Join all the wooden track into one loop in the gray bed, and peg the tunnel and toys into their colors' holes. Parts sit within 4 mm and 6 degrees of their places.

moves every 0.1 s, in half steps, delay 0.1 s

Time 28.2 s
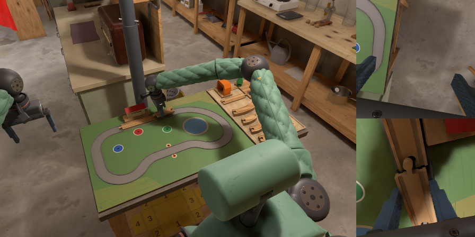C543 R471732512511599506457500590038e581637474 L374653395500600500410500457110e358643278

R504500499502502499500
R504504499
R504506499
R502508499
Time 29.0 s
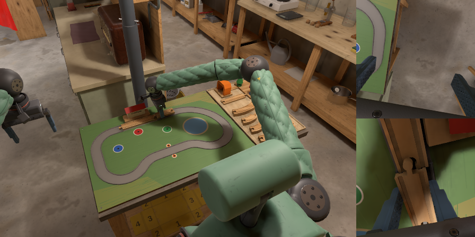C543 R471734512511599506458499591038e580637474 L374653395500600500410500457110e358643278

hold
R502502499
R502494499
R502486499
R502482499
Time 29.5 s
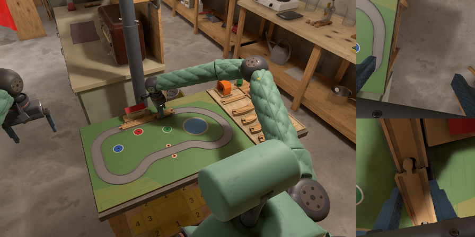C543 R471734512512599506458499591038e580637474 L374653395500600500410500457110e358643279

R502486499500498500500
hold
R502498499500500500500
hold
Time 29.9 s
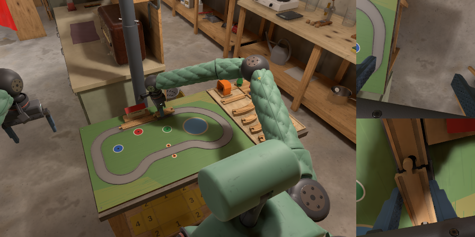C543 R471732512512599506457499590038e581637474 L374653395500600500410500457110e358643278

hold
hold
R502498501
R504502501
R504506501
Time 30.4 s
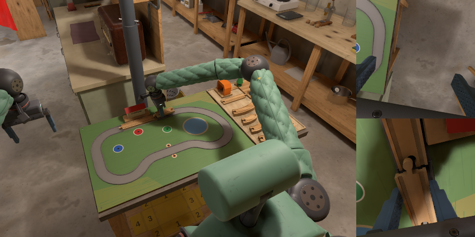C543 R471732512512599506457499590038e581637474 L374653395500600500410500457110e358643278

R502508499
R502506501e481512501
R502502501
hold
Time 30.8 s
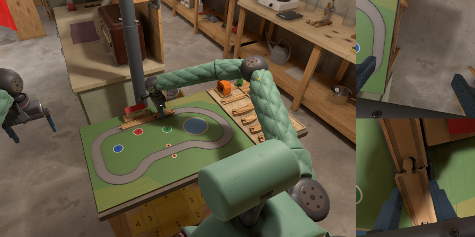C543 R471734512512599506457499590038e580637474 L374653395500600500410500457110e358643278

R502500499
hold
R503500497
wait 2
R504500499
R504502499
R504504499
R502508499
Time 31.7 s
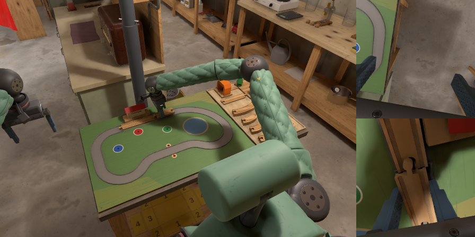C543 R471734512511599506457499590038e580637474 L374653395500600500410500457110e358644278

hold
R502510499
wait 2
R502502499
R502494499
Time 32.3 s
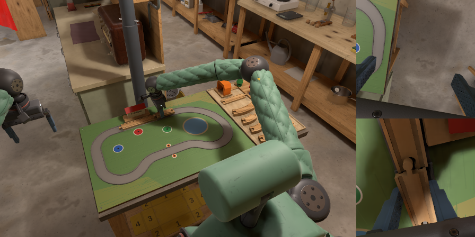C543 R471734512511599506457499590038e580638474 L374653395500600500410500457110e358643279

R502486499
R502482499
R503484497
hold
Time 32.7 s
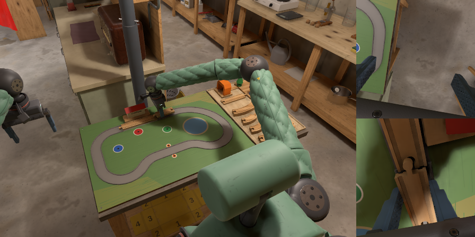C543 R471733512512599506457499590038e580637474 L374653395500600500410500457110e358644278

R502498499
hold
R502498501
hold
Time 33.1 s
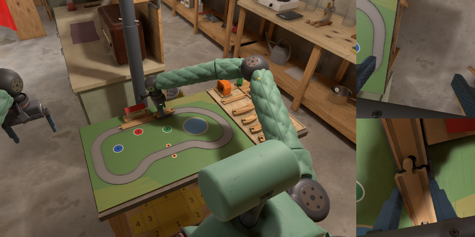C543 R471732512512599506457499590038e580637474 L374653395500600500410500457110e358643278

hold
R502498499501500498500
R504502499
R504506499
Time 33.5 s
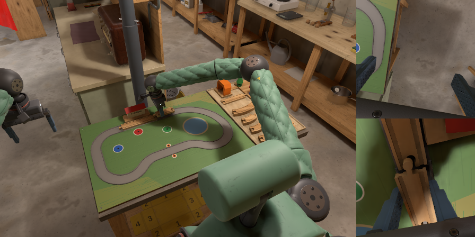C543 R471732512513599507457500590038e580637474 L374653395500600500410500457110e358644278

R502508499
R501506498
R501502498
R502500499
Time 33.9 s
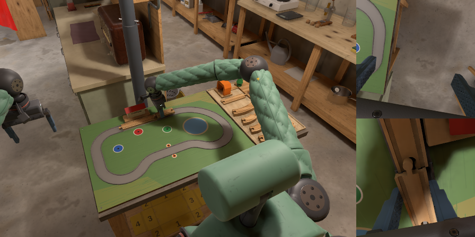C543 R471734512513599507457500590038e580638474 L374653395500600500410500457110e358643278

R503500497
R505500497
R506500500
R506500502
R503500503
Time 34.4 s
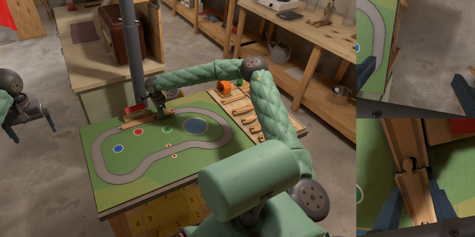C543 R471734512512599506457500590038e580638474 L374653395500600500410500457110e358643278

R501500502
R500502500e475506499
R501504498e477508500
R503508497
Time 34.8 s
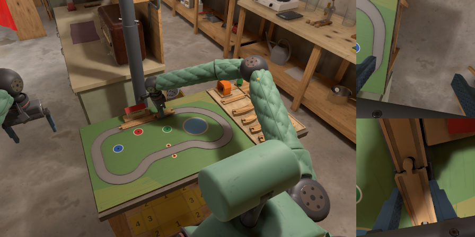C543 R471734512513599506457500590038e580637474 L374653395500600500410500457110e358643279

hold
R503510497501500498500
hold
hold
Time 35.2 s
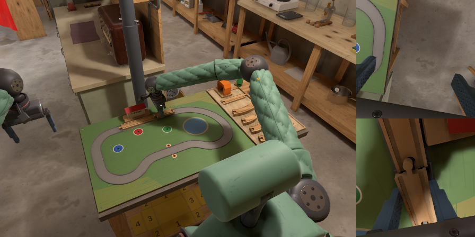C543 R471734512512599507457499591038e580637474 L374653395500600500410500457110e358643279

R502500499
R502492499
R502486499501500498500
R503482497
R503484497
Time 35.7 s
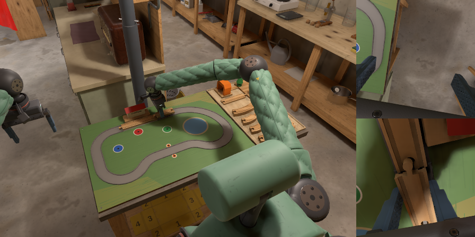C543 R471734512513599507457500590038e579637474 L374653395500600500410500457110e358644278

R502492499
hold
hold
hold
